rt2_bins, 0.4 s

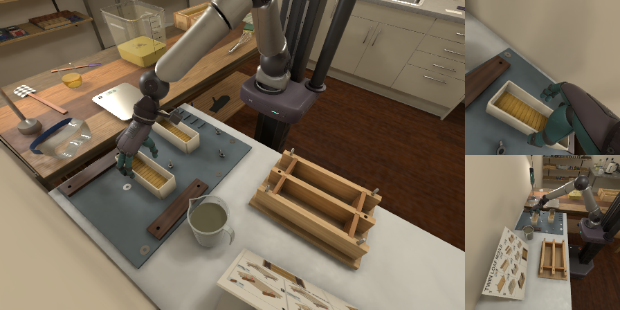R 652 -100 83, 0 0 -100, 100 0 0, 77, tips 15 1 125, 24 93 125, 7 93 125, -10 40 66, -21 39 60. Base. Camera 848 344 625, -55 -35 -76, -59 81 5

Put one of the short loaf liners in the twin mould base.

0 128 128 124 128 128 128 50 128 128 128 128 128 128 128 128 128 128 128 128 128 128 128 128 128 128
